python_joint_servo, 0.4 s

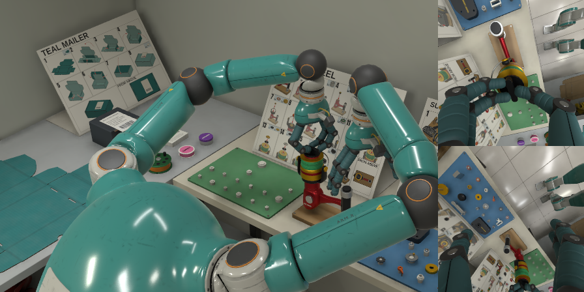R joints 133 67 -69 99 113 -106 -89, 482 -157 254, 1 0 -100, -90 43 0, 126, tips 0 -75 146, 12 74 147, -12 74 147. L joints 126 49 -69 79 -79 103 -133, 564 82 189, 0 0 -100, -97 24 0, 8, tips 0 14 131, 12 -15 133, -12 -7 131. Torso joints 355. Base. Camera -536 -1011 1153, 51 69 -52, 77 -63 -8
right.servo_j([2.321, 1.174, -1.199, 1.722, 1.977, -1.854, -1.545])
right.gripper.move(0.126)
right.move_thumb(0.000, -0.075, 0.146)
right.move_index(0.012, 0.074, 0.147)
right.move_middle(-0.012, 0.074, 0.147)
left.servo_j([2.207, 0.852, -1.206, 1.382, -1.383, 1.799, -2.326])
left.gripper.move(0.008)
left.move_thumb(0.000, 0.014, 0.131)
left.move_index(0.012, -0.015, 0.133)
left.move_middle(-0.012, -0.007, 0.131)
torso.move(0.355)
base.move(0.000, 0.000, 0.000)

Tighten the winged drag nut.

left.servo_j([2.205, 0.854, -1.205, 1.387, -1.383, 1.798, -2.341])
left.gripper.move(0.012)
left.move_thumb(0.000, 0.016, 0.131)
left.move_index(0.012, -0.017, 0.133)
left.move_middle(-0.012, -0.010, 0.131)
